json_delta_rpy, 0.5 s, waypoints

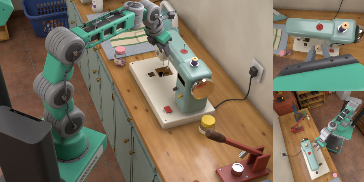R 542 -205 309, 38 -18 -91, -43 -90 0, 26. Camera -733 -633 1302, 68 29 -68, 42 -91 2

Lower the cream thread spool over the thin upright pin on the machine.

{"arm": {"position": {"x": 63.3, "y": -51.1, "z": 70.5}, "rotation": {"roll": 0.0, "pitch": 0.0, "yaw": -0.1}, "grip": 0.18}}
